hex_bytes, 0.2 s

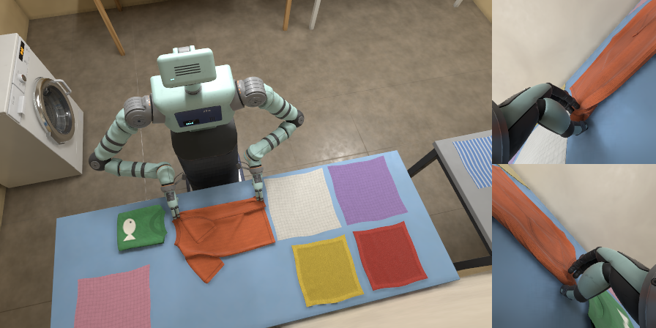R -309 1327 377, 9 91 -40, 20 -41 -89, 24, tips 13 21 104, 18 58 105, 3 58 105. L 62 1327 459, 9 91 -40, -20 41 89, 24, tips 13 -21 104, 18 -58 105, 3 -58 105. Base. Camera 2147, 0 90 43, 100 0 0

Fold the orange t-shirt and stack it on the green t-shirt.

7FC7FD7F6800800800B078017FA80D80080F801800800800800800800800800800ACE7F3814804800800800800800800800800800
